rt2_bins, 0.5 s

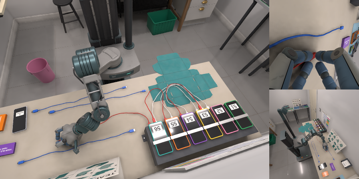R 521 -388 845, -3 -77 -64, -72 -43 54, 15, tips 0 -17 158, 17 0 158, 0 17 157, -17 0 158. Base. Camera 779 -64 1668, -47 17 -86, 29 96 2

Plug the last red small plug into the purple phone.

0 128 128 127 128 128 128 245 128 133 128 124 128 128 128 124 129 133 128 128 128 128 128
